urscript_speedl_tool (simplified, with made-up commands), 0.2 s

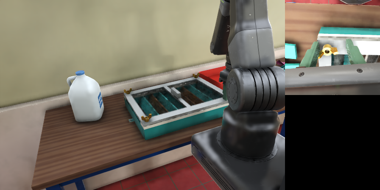R 357 438 792, 0 100 0, -90 0 -44, 52. Base. Camera 533, -4 45 89, 100 9 0

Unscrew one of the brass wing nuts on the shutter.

speedl(in_tool([-0.103, -0.003, -0.003, 0.01, 0.01, 0.53]), a=5)
rq_move(135)
set_base([0.000, 0.000, 0.00])
